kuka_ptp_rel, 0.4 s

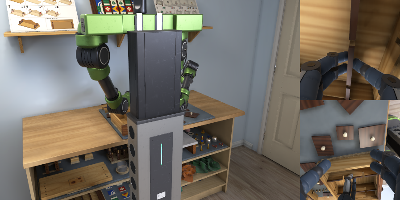R joints 53 6 129 39 -108 161, 365 -447 186, 3 26 -96, -99 11 0, 66, tips 0 -41 146, 12 41 147, -12 41 147. L joints -48 27 79 31 -85 144, 399 -235 69, -19 9 -98, -3 -100 -9, 1, tips 0 10 144, 12 -8 145, -12 -8 146. Torso joints 676. Base. Camera -1050 495 723, 85 -43 -32, -45 -89 -1

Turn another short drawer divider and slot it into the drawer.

R: PTP_REL {A1 -3.11, A2 0.83, A3 -1.81, A4 5.91, A5 -1.49, A6 -9.89}
R: GRIP(32.3)
R: SET_thumb({thumb_x 0.0, thumb_y 15.0, thumb_z 0.1})
R: SET_index({index_x 0.0, index_y -16.2, index_z 0.1})
R: SET_middle({middle_x 0.0, middle_y -16.2, middle_z 0.1})
L: PTP_REL {A1 -0.03, A2 -0.17, A3 -0.25, A4 0.00, A5 0.39, A6 -0.20}
L: GRIP(4.3)
L: SET_thumb({thumb_x 0.0, thumb_y 28.2, thumb_z 13.9})
L: SET_index({index_x 0.0, index_y -28.7, index_z 16.8})
L: SET_middle({middle_x 0.0, middle_y -29.6, middle_z 16.9})
